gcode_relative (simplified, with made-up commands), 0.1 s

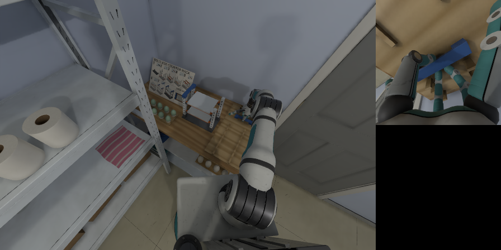R 685 -313 33, 0 1 -100, 81 -59 0, 28, tips 0 -22 147, 112 -36 129, 12 18 147, -12 18 147, -112 -36 130. Base. Camera 15 180 952, 57 -3 -82, -6 -100 0

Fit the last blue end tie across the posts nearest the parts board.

G91 G1 X0.0 Y-0.2 Z3.3 A0.0 B0.0 C0.0 S10.0
M100 (thumb) 0.0 4.9 -3.8
M100 (index) -1.7 0.6 1.2
M100 (middle) -2.8 -4.4 -3.2
M100 (ring) 2.6 -4.2 -3.4
M100 (little) 3.1 0.6 2.6
